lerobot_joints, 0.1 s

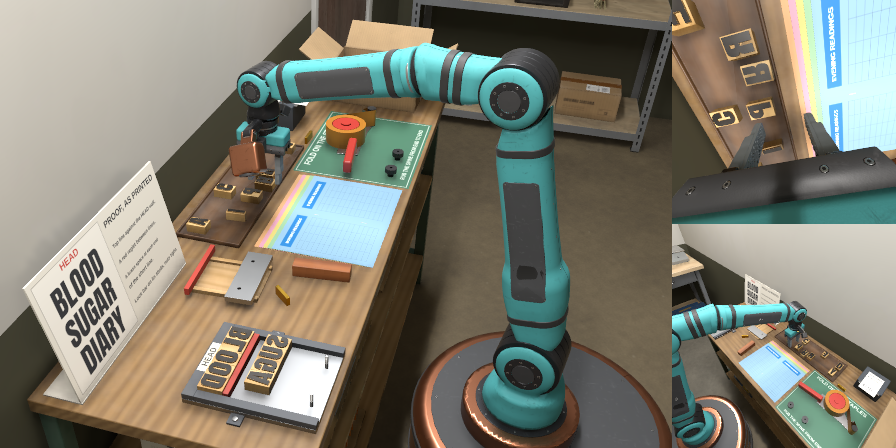R joints 36 8 99 1 73 -103, 602 -390 83, 1 1 -100, -92 40 0, 55. Camera 662 1046 942, -13 -81 -57, -99 14 2
{"j1.pos": 35.9, "j2.pos": 7.8, "j3.pos": 98.8, "j4.pos": 0.6, "j5.pos": 73.2, "j6.pos": -102.7, "grip.pos": 50}

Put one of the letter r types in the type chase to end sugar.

{"j1.pos": 41.1, "j2.pos": 11.9, "j3.pos": 94.5, "j4.pos": 0.1, "j5.pos": 73.2, "j6.pos": -107.6, "grip.pos": 50}
